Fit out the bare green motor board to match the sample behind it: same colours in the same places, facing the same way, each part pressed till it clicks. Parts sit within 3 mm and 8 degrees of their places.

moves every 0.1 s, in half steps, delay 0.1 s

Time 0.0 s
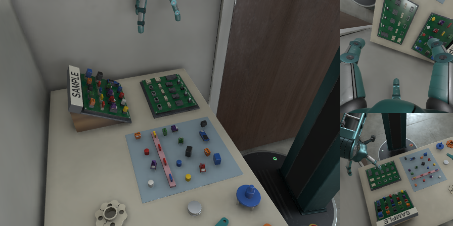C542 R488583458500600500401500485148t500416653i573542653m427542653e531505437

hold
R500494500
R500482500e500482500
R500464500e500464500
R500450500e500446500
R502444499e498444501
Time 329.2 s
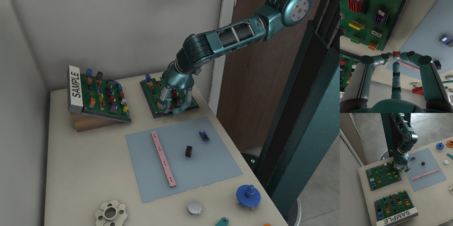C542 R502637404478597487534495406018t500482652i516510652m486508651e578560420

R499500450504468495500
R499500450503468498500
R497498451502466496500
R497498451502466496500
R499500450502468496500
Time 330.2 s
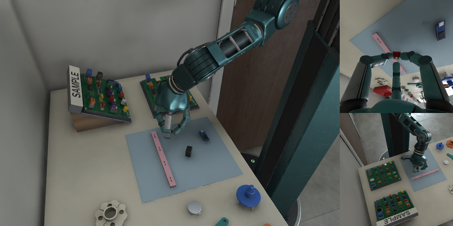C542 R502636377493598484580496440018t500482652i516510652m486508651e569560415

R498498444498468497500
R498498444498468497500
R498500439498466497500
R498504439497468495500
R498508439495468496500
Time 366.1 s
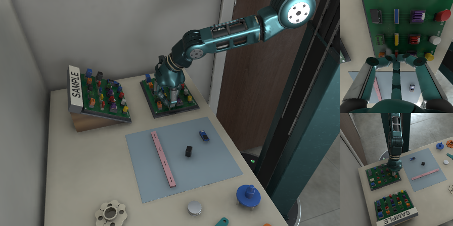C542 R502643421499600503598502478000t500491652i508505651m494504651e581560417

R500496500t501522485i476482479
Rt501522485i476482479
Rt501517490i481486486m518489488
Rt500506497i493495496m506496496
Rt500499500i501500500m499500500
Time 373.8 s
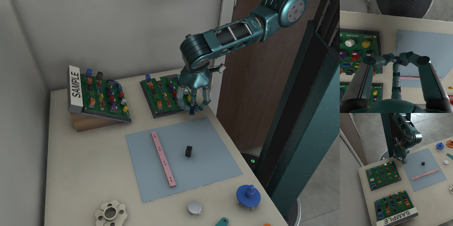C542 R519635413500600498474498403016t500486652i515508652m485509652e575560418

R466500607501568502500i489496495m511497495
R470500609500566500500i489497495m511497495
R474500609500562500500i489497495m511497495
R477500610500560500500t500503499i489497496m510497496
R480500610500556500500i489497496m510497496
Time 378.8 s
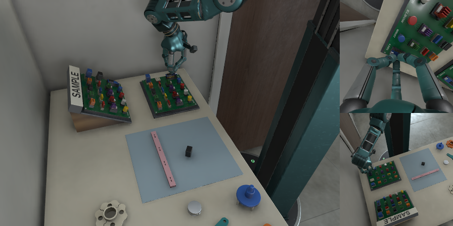C542 R505637467497600500405497470001t500492653i509505653m492504653e543554432

R495506499i495497500m504498499
R498512501t500505498i495497498m506496497
R502516499t500506497i494497496m508496495
R502514499i495497496m507496496
R502514499t500506497i494497496m507496496
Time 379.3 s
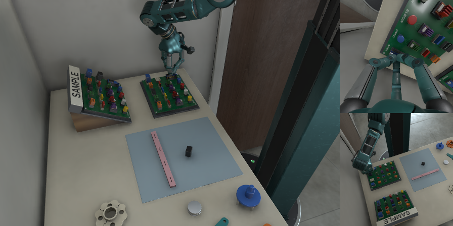C542 R504639467500600500405500470000t500493653i507504653m493504654e540552434

R503518501i494497497
R504520500t500510495i489494494m513493493
R503524498t500521488i477487483m525486482
R503526498t500529479i467481470m535480468
R502526496t500530479i467481470m535480468
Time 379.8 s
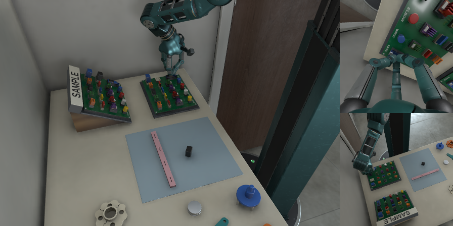C542 R504641467499600501405500470000t500494653i506503652m495503652e538551435

R504526495
Rm534481470
hold
Rt500526481i470483474m531482473
R504520495t500522484i474485479m527485478
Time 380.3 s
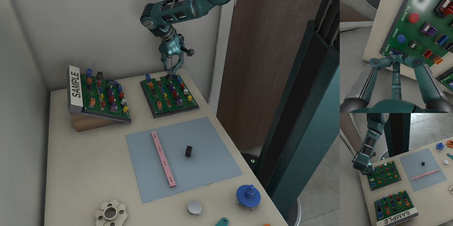C542 R504641467499600501405499470000t500494653i506503651m495503651e537551435

R505494493500500500500t500513490i483490487m517490486
R504464486500502504500t500496497i501500497m499501497
R497450458503506510500t500483500i514508501m485508501
R495458418504512511500t500482501i515509502m484509502
R494478388503514514500t500487502
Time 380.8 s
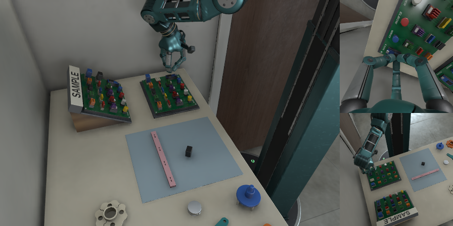C542 R503633456493600503403494476025t500478652i518510652m482510652e548556427

R492492380502514515500t500496501i505503501m494503501
R492500380500510516500m499501500
R493502382500506516500t500501500
R498500384498502517500m501499500
R503500383497498520500t500501500
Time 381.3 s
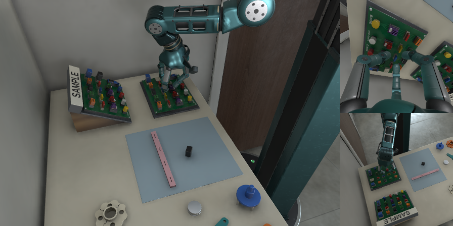C542 R501633427479598506404481481030t500476652i520512653m480512653e560559418

R508500380495496519500t500501500i499500500
R512500380492496518500
R516500383490494515500t500501500i499499500m501499500
R520500385488494511500
R524500385487496505500
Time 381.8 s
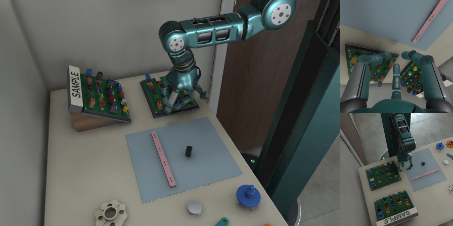C542 R504633400467594501408468479028t500478652i519511653m481511653e569560416

R530500386486496496500
R534500391492498482500
R538500398497502467500
R531506420503504461500
R520514447507506464500
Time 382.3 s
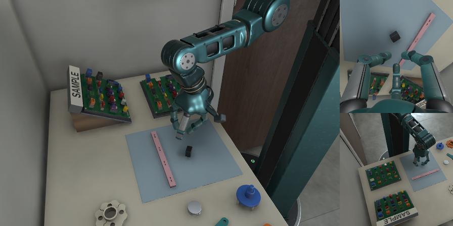C542 R513634374484599498403484481027t500478652i519511653m481511653e559559408

R510514473506504474500
R504508491502500487500
R503504501500498496500
hold
hold
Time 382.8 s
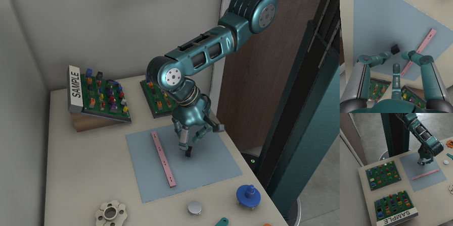C542 R515636371496600501402496481027t500478652i519511653m481511653e552557403

hold
R502508492500496496500
R508516486500494491500
R506520487
R504520495498498497500
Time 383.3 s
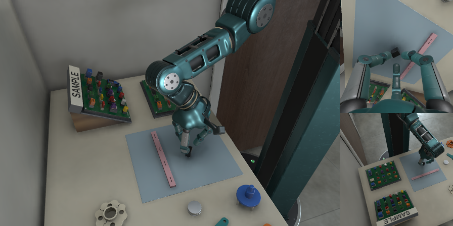C542 R516638369500600500402500479027t500478652i519511653m481511653e549556401

R502522499
R500526500
R498524501
R498520501
R500512500
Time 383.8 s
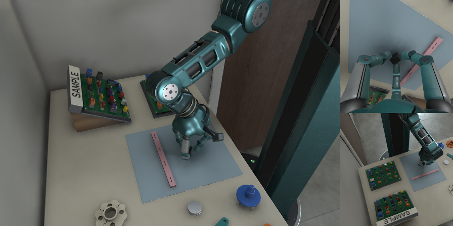C542 R516644369500600500402500478027t500478652i519511653m481511653e546554399

hold
hold
Rt500503500i497499500m503498500
Rt500505500i496497500m505497500
Rt500505500m505497500
Rt500505500i495497500m505497499
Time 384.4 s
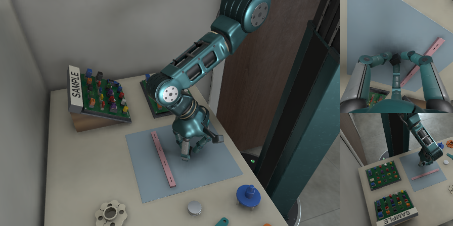C542 R516645369500600500402500478021t500481653i517510653m484509653e546554399

Rt500501500i495497500m501499499
Ri495497500
Rt500504499i497498499m505497498
Rt500509496i492495495m511493495
Rt500512494i489493492m515491492
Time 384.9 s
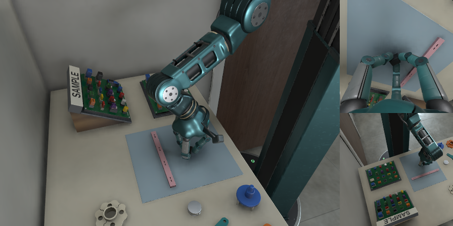C542 R516645369500600500402500478015t500483653i512507653m485508653e546554399

hold
Rt500511495i490494494
hold
hold
R499476503496504509500t500512495i489494494m515491492
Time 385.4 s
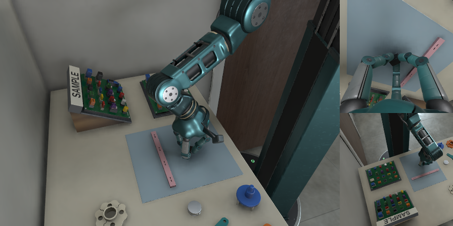C542 R516645369500600500402500478013t500484652i511507651m486508653e546554399

R498450508492506518500m515490491
R496436525491518524500t500513494i488493493m516490491
R486434547490538522500t500514492i486492491m518488489
R475448569491556517500t500516492i484491490m520487488
R468472581492566509500t500517491i483490489m520487486
